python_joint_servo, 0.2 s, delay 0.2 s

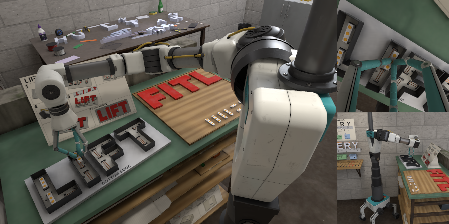R joints 70 30 -71 76 -110 94 -15, 594 -104 927, 0 0 -100, -54 -84 0, 5, tips 0 -11 199, 6 6 198, -5 6 198. Torso joints 434. Base. Camera 98 352 1549, 23 -76 -60, -96 -27 -3
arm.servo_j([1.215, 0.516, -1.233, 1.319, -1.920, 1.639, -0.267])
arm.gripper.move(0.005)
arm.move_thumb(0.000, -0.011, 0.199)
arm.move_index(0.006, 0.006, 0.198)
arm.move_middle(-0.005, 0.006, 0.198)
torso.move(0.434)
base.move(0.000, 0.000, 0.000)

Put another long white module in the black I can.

arm.servo_j([1.206, 0.497, -1.247, 1.283, -1.931, 1.630, -0.279])
arm.gripper.move(0.000)
arm.move_thumb(0.000, -0.003, 0.196)
arm.move_index(0.001, 0.001, 0.195)
arm.move_middle(0.000, 0.000, 0.196)
